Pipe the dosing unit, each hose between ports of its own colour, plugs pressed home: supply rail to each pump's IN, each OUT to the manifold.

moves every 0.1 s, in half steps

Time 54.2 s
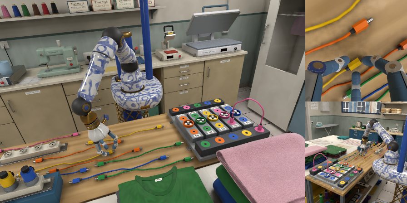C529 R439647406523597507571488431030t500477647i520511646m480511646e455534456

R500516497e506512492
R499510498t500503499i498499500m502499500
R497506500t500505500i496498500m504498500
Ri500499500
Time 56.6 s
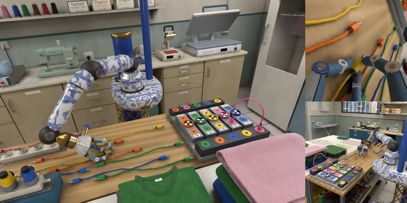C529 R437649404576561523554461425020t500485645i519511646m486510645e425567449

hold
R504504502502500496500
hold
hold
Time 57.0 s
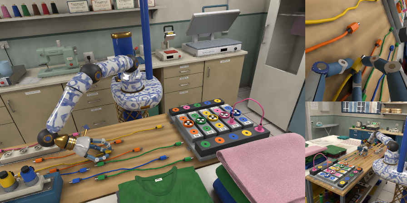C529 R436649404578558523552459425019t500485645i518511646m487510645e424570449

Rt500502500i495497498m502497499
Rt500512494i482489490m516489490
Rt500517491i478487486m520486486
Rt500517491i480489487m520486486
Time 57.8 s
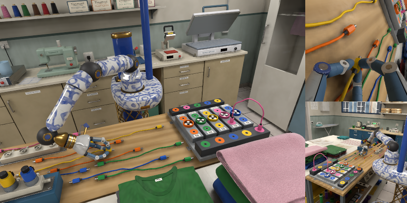C529 R437646405578558523552459425010t500487644i512507644m490509644e424568449

R500454500i478487484m523484482
R500462500t500520488i477487483
R500474500t500521487i476486482m524483480
R500486500
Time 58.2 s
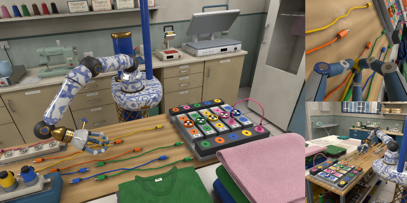C529 R437639404578558523552459425010t500487644i512506643m490509644e425562450

hold
hold
hold
R510490505498500504500
R522478510495500510500e532444504
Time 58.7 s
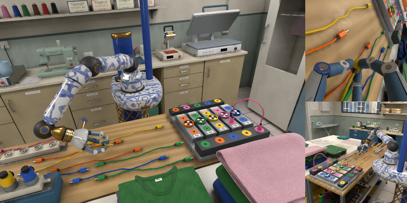C529 R437638405578558523552460425010t500487644i512506643m490509644e425560450

R540460516491500521500t500523486i474485480m527482478
R552448521490498528500t500521487i476487482m525483480
R560438527488496532500t500523485i474485479m526482478
R565436529486496533500t500526482i471484475m530480473
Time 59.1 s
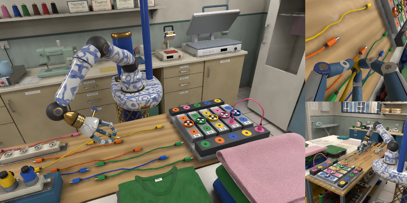C529 R447629409567572519559464428010t500488644i512506644m490509644e439538456

R569442525488496535500t500528480i468482471m532479469
R572452519488496535500i468482470m532478468
R580468507488496535500t500529479i467481469m533478467
R588482498488496535500i467481468
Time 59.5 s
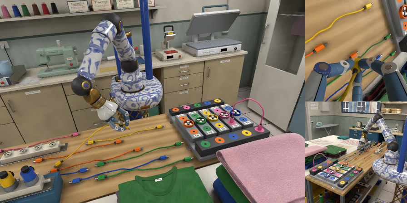C529 R462619413546588512569473433009t500488644i511507643m490509644e455519469

R593492494488496535500t500527481i468482471m532478470
R593496491489496536500t500522486i474485479m527481478
R593498491489496536500t500525483i471483475m529480474
R594498490488496535500t500521487i476486481m524482480
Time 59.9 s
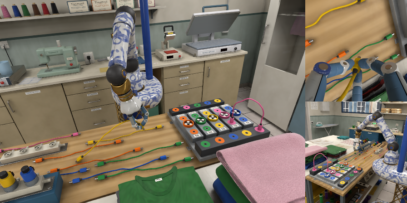C529 R481619411522597505576486437010t500488644i512506643m490509644e471514477

R594500490488496535500
R594500490487496537500
R597500490487496537500e595524518
R596498491488498535500
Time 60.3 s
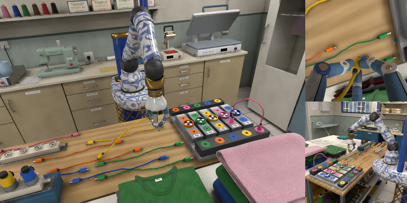C529 R500619408496600496580501440010t500488644i512506643m490509644e488517481

R595500494489496533500
R592500497492492531500
R590502509493486522500t500522486i474485479m526482478
R586502520495480512500i474486480
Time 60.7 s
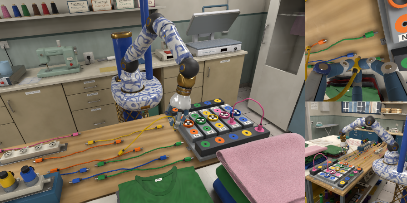C529 R519619408476596489581514444010t500488644i512506643m490509644e504525483

R583500531498474504500t500521487i476486481m525482480
R584500536500470500500
R584500539500470497500
R584498539500470497500
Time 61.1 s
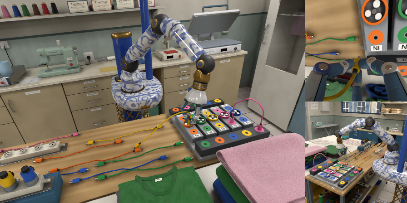C529 R536619415477596484591515461010t500488644i512506643m490509644e510526488

R582500540500468500500
R581500538500468500500
R582500537500470500500e528514520
R582500537500470500500
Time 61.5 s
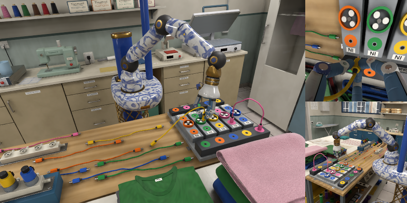C529 R554619423481596479597515482010t500488644i512506643m490509644e515528492

R584502539500470500500
R578504538500472500500
R565514529497476500500
R549528523497484500500
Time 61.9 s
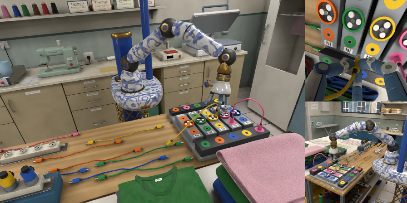C529 R570620430485596475599516501010t500488644i512506643m490509644e520533495

R532540515500492500500
R517544507500496500500
R504536502
R500522500
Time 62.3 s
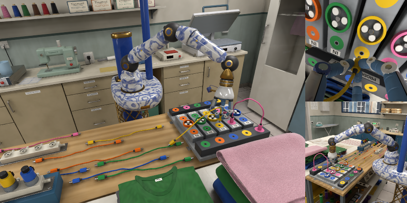C529 R574628432486595474599516505010t500488644i512506643m490509644e524537495

hold
R500502500
hold
hold
R499502498502500499500
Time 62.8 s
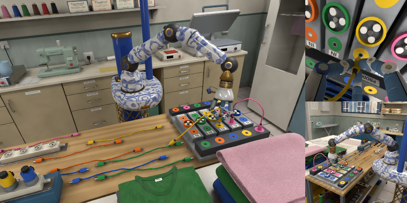C529 R574629432486596474599516505010t500488644i512506643m490509644e524538495

R500506497503500497500
R500510497505500496500
R502514499505500496500
R500514500
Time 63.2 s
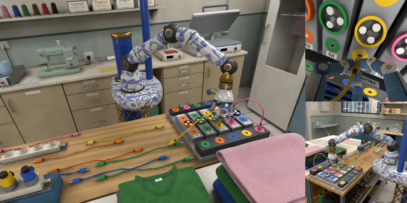C529 R575632432488596476599513506010t500488644i512506643m490509644e524538493

R500512500
R500508500
R500506500
Rt500523485i472485477m528480475
